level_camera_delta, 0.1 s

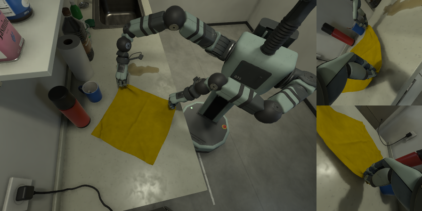R -133 690 520, 0 100 -1, -18 -1 -98, 0, tips 13 39 101, 18 46 104, 4 46 104, -11 44 102. L 129 694 403, -1 100 -1, 100 1 1, 0, tips 12 -31 106, 17 -42 105, 4 -40 106, -10 -38 102. Camera 755, 6 87 49, 100 -7 0

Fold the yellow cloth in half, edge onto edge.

R503467499500500500500t501505498i499495498m500500500r500500500 L506467501500500503500t502483495i499508497m501505497r500500500
